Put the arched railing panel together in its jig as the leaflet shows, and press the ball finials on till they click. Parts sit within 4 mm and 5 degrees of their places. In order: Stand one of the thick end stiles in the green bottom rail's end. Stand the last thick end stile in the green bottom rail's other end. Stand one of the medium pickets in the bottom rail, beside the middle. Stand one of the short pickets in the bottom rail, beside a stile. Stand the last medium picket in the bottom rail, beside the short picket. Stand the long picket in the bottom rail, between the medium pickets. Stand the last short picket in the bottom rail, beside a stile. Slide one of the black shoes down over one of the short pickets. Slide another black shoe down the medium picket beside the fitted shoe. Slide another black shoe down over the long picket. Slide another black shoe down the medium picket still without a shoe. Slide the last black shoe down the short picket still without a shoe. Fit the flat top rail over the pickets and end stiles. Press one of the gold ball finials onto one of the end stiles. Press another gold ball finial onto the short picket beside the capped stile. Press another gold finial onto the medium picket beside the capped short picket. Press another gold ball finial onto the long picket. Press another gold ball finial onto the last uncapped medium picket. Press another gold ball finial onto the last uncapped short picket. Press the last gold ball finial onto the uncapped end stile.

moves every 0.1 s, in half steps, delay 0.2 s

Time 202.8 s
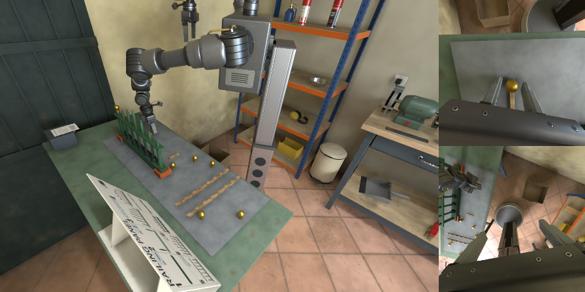C536 R465552555500600500521500598110e507455600 L413670511513599507551500414041e425561463

hold
L500500500
hold
hold
hold
hold
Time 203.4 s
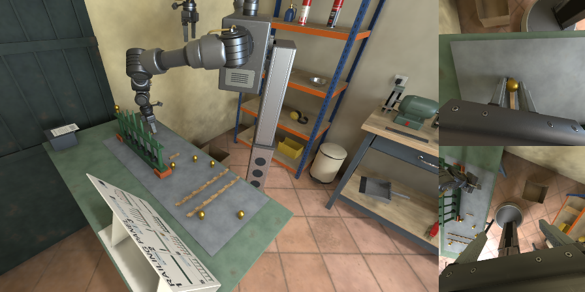C536 R465552555500600500521500598110e507455600 L413670511513599507551500414025e425561463

hold
L500480500
L497456497
L488426489
L482408479
L470398465
L463398455
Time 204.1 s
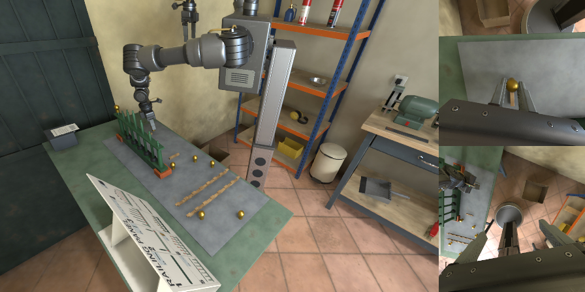C536 R465552555500600500521500598110e507455600 L412663511512599507551500414024e423555461

L455400449
L453402446e495418454
L453404446e499422456
L451404444
L451404444
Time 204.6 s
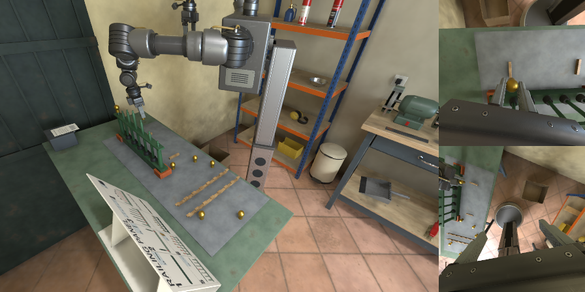C536 R465552555500600500521500598110e507455600 L404641501512599508551500414024e420537448

L450408443
L453420446
L459438453
L474474470
L487506485
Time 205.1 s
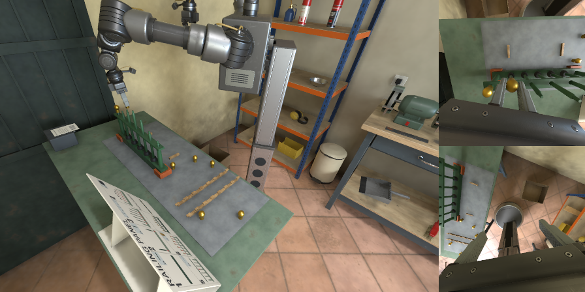C536 R465552555500600500521500598110e507455600 L391616487513599508551500414024e422521439

L495518497
L498510501
hold
hold
hold
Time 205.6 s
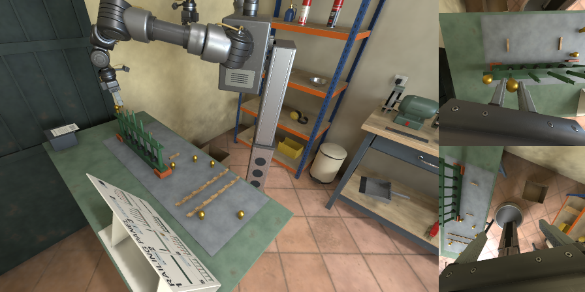C536 R465552555500600500521500598110e507455600 L387614482513599507551500414024e422520439

hold
hold
L499504498
L499508498
L499512498
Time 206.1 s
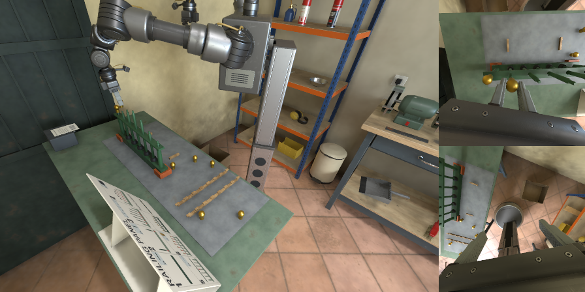C536 R465552555500600500521500598110e507455600 L387614483513599508551500414024e422520438

L500512500
L500514500
L500514500
L500512500
L501512502
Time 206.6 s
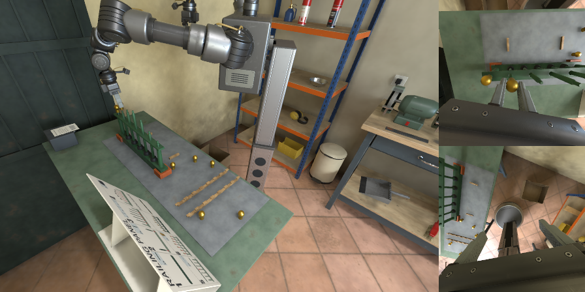C536 R465552555500600500521500598110e507455600 L387617482513599507551500414024e421522439

L503512500
L502512499
L500512500
L500512500
L500512500
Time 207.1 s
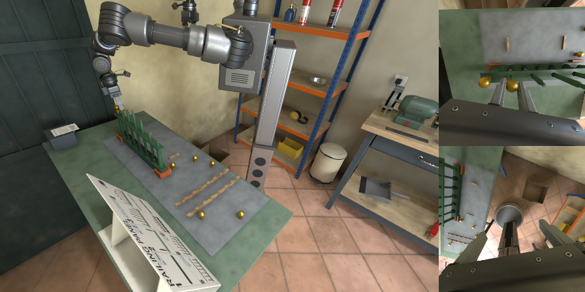C536 R465552555500600500521500598110e507455600 L387620482513599508551500414024e421524439

L500512500
L500512500
L502514499
L502518499
L500524497
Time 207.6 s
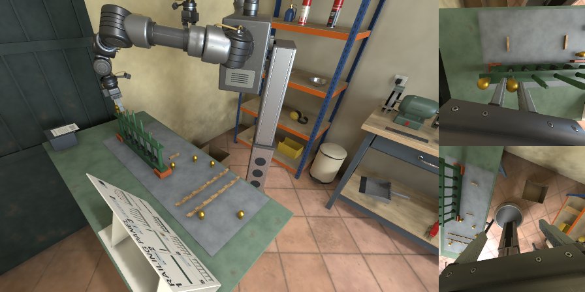C536 R465552555500600500521500598110e507455600 L387622483513599508551500414024e421526439

L499528498
L499530498
L499502498
hold
hold
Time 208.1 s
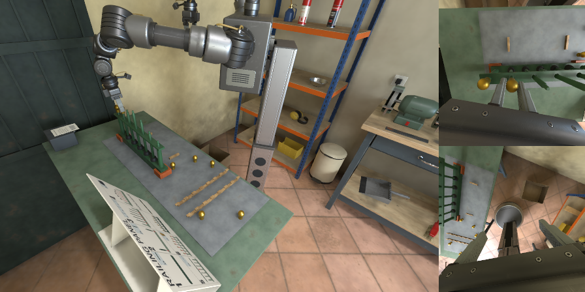C536 R466552555500600500521500598110e507455600 L387623483512599508551501414024e421527440

hold
hold
hold
L502500499500500500514
hold
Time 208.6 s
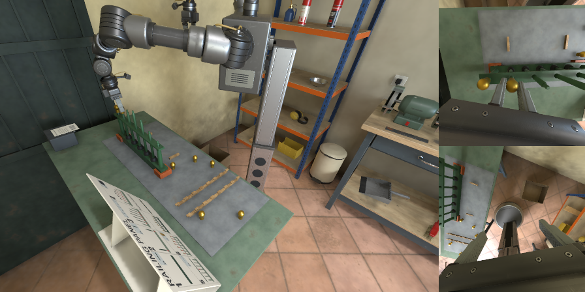C536 R465552555500600500521500598110e507455600 L387623483513599508551500414024e421526439

hold
hold
hold
hold
L499490498
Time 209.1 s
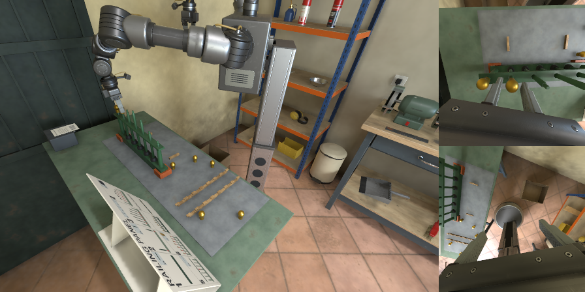C536 R465552555500600500521500598110e507455600 L387623482513599508551500414038e421526439

L497470497
L509452498500510503500
L535440501501530504500
L566448503501552507500
L589464504502570509500
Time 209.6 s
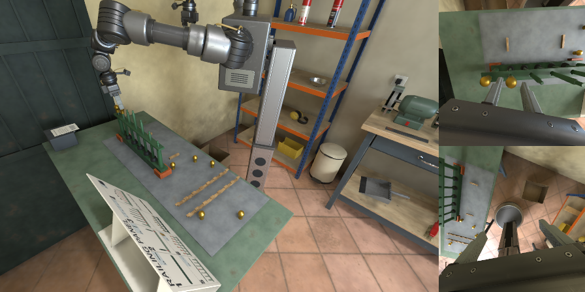C536 R465552555500600500521500598110e507455600 L388617482512599507548501412038e421523438

L599486504504578510500
L598502499502582509500e511466479
L593514491501582507500
L584522480501582507500
L577530470501580507503
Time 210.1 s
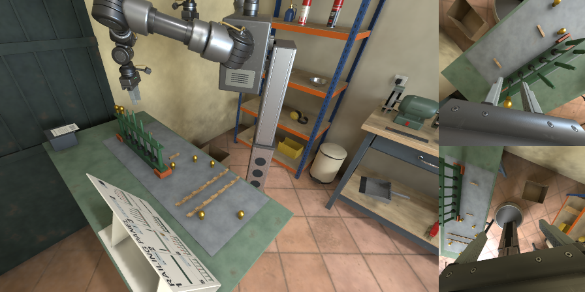C536 R465552555500600500521500598110e507455600 L410611483507600503488504401038e424512431

L572534461498580507500e498522473
L567542452497580505500e495534470
L562546446495582504500e493554461
L558550441495582504500
L555554438495582504500
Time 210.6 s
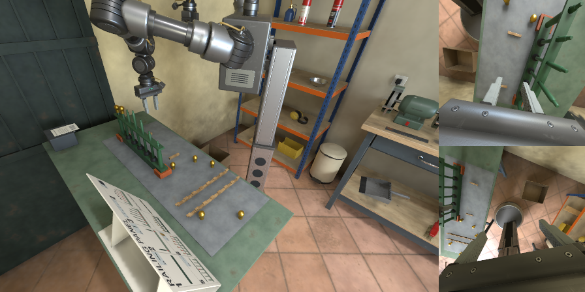C536 R465552555500600500521500598110e507455600 L428620474502600499428500431041e425514426

L553558433494582502500e500566457
L550560430493580504500e503574455
L550562427491580502500
L549562428491582502500
L549562428490582501500e517584450
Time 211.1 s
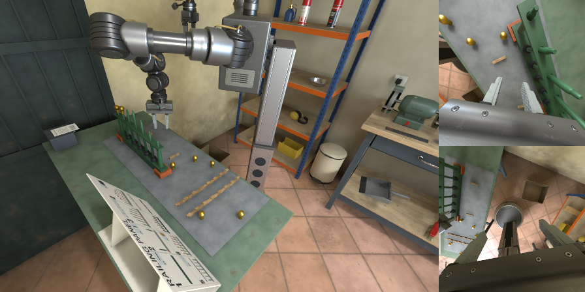C536 R465552555500600500521500598110e507455600 L441633458496600495400496493041e424529416

L549566428489582499500e523590445
L546564434489574499500
L539562442489566499500
L528554457492548499500
L514546477497524500500
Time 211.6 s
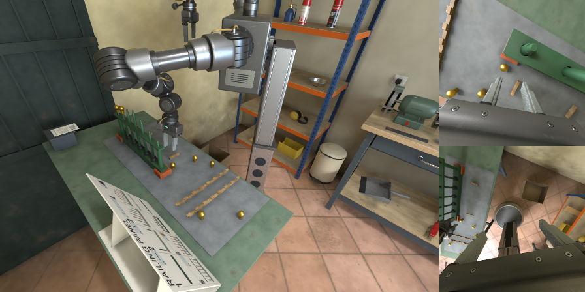C536 R465552555500600500521500598110e507455600 L451647442492599491415498552041e429548404

L503532492500508500500e520532477
L499516498e512518487
hold
hold
hold
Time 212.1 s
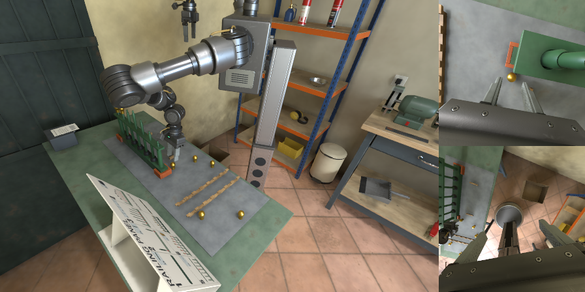C536 R465552555500600500521500598110e507455600 L455657436490599489428500570041e434558398

L500512500
L499524498
L497538497e518534484
L496542495e527542479
L499542496e525540480
L499536498
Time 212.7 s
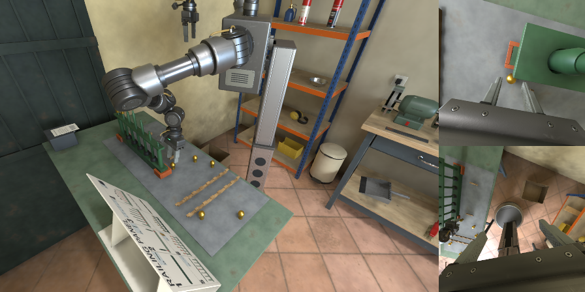C536 R465552555500600500521500598110e507455600 L455660436490599489428500570041e435562397

L500528500
L498518501
L500510500
L500504500
hold
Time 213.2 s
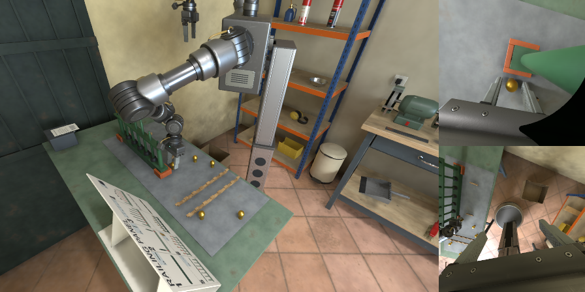C536 R465552555500600500521500598110e507455600 L454670436490599489428500570041e439568394

L502500499500500500460
hold
hold
hold
hold
